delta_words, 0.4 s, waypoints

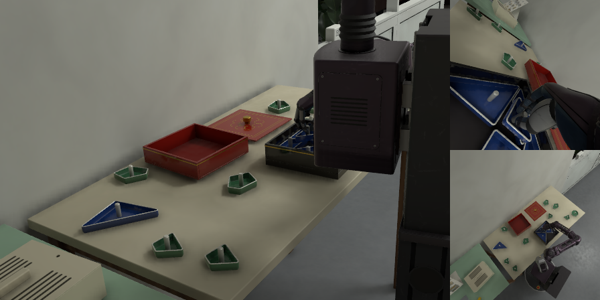R 200 582 1466, -6 100 2, -98 -5 -19, 5, tips 13 30 104, 20 47 106, 5 50 105, -8 34 51, -18 33 47. Base. Camera 673, -3 40 92, 100 8 0

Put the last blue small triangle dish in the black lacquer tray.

R down 26 away 1 tipaway 1 close 5t500505498i500498500m500497499r500500500l500500500 B500500500
